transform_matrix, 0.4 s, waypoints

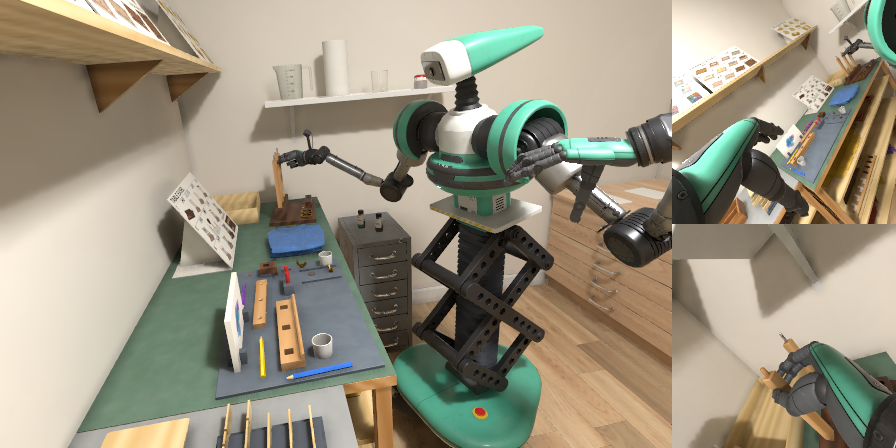R 370 -798 1011, 88 -40 -26, -40 -92 5, 12, tips 16 34 124, 23 62 125, 6 61 125, -10 42 57, -20 38 54. L 290 432 1110, 28 -40 -87, -49 72 -49, 96, tips 15 12 123, 21 -106 124, 4 -106 125, -13 -107 122, -28 -104 102. Base. Camera 865 849 1315, -39 -86 -34, -90 44 -8
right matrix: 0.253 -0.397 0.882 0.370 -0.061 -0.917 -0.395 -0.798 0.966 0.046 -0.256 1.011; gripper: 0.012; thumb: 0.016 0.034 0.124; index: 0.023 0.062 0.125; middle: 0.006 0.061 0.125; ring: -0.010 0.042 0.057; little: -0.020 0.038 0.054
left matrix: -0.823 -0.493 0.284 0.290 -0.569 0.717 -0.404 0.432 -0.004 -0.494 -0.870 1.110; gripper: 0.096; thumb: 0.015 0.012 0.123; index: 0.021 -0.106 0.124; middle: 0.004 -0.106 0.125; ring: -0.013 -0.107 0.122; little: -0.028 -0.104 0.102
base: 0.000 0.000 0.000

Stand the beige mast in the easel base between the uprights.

right matrix: 0.253 -0.398 0.882 0.370 -0.061 -0.916 -0.396 -0.799 0.965 0.046 -0.257 1.005; gripper: 0.000; thumb: 0.017 0.047 0.120; index: 0.022 0.056 0.123; middle: 0.006 0.054 0.122; ring: -0.011 0.042 0.056; little: -0.020 0.038 0.055
left matrix: -0.823 -0.492 0.285 0.290 -0.568 0.717 -0.403 0.432 -0.006 -0.493 -0.870 1.110
